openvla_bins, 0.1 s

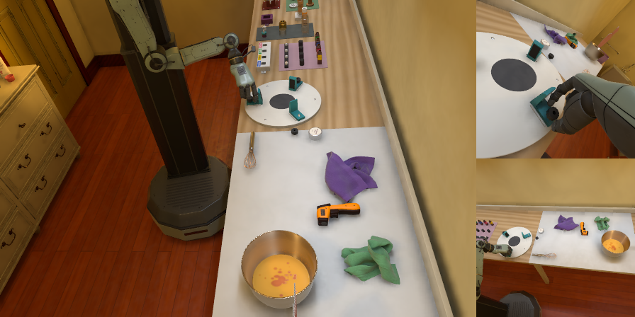R 54 -285 1772, 13 71 69, 30 64 -71, 12, tips 4 34 149, 36 77 151, 8 54 85, -13 51 75. Base. Camera 1074, -14 -70 -70

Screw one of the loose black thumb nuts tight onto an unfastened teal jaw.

128 128 128 128 128 128 4 130 130 128 127 126 127 128 128 128 128 128 128 128 128 128
